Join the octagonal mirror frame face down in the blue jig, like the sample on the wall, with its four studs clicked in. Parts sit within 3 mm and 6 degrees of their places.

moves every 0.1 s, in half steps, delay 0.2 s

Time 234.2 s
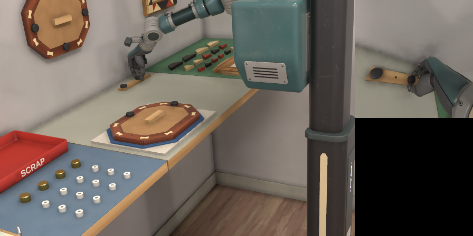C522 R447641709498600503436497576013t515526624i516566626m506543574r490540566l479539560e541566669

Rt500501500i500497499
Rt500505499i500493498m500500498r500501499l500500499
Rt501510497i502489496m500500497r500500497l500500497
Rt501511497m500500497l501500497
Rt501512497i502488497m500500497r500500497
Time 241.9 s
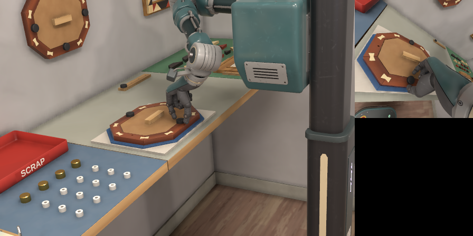C522 R486634577497600501436497576021t515522624i516573626m506544574r490540566l478539560e498560633

R485478530
R474486557
R463494582e567474574
R457500600e581474582
R453500605e585482577
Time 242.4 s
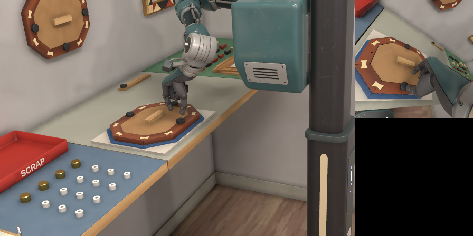C522 R482629586497600502436497576022t515521624i516573626m506544574r490540566l478539560e508554645

R450498608e585488566
R449498607e578492554
R449500607e569498543
R450500608e563500535
R450500608e554504528
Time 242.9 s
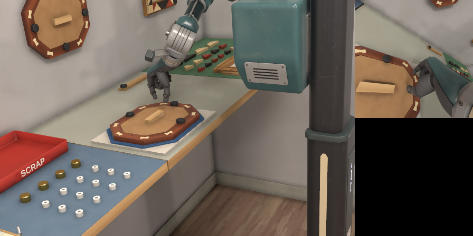C522 R469629616498600502436497576022t515521624i516573626m506544574r490540566l478539560e529551662

R450498608e543506521
R449498607e532506516
R449498607e519508509
R450498608e510508506
R450498608e501508502
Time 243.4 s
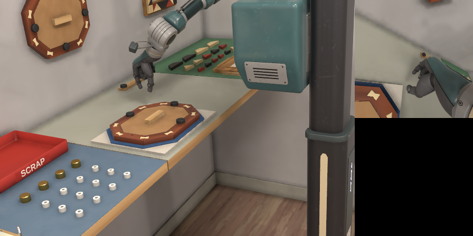C522 R455630646498600502436497576022t515521624i516573626m506544574r490540566l478539560e539552667

R449498607
R450500604
R451508598
R457514588
R468518563e471524490
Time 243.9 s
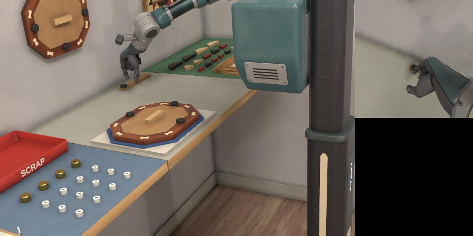C522 R442630676499600502436497576022t515521624i516573626m506544574r490540566l478539560e537556666

R479518536503500501500e475516489
R491512512
hold
hold
hold
